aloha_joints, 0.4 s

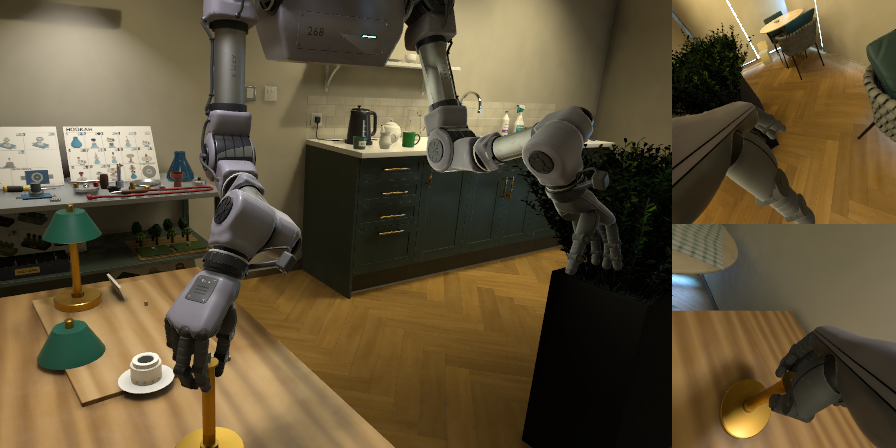R joints 1 3 81 -28 -60 58, 462 -366 902, -1 0 -100, 67 -74 -1, 22, tips 15 28 125, 22 66 125, 5 65 125, -11 40 66, -27 37 60. L joints 19 2 91 147 101 -91, 534 282 1016, 19 -4 -98, 8 -100 5, 96, tips 15 12 123, 26 -105 124, 5 -106 125, -16 -106 122, -40 -102 103. Torso joints 660. Base. Camera 1093 -501 1303, -86 43 -27, 43 90 5
[0.328, 0.033, 1.597, 2.558, 1.763, -1.593, 1.00, 0.015, 0.012, 0.123, 0.026, -0.105, 0.124, 0.005, -0.106, 0.125, -0.016, -0.106, 0.122, -0.040, -0.102, 0.103, 0.020, 0.052, 1.409, -0.489, -1.039, 1.013, 0.23, 0.015, 0.028, 0.125, 0.022, 0.066, 0.125, 0.005, 0.065, 0.125, -0.011, 0.040, 0.066, -0.027, 0.037, 0.060, 0.660, 0.000, 0.000, 0.000]

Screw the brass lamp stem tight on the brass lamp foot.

[0.327, 0.032, 1.597, 2.556, 1.762, -1.593, 1.00, 0.015, 0.012, 0.123, 0.026, -0.105, 0.124, 0.005, -0.106, 0.125, -0.016, -0.106, 0.122, -0.040, -0.102, 0.103, -0.065, 0.232, 1.562, 0.165, -0.855, 0.110, 0.23, 0.015, 0.028, 0.125, 0.022, 0.066, 0.125, 0.005, 0.065, 0.125, -0.012, 0.040, 0.066, -0.027, 0.037, 0.060, 0.660, 0.000, 0.000, 0.000]
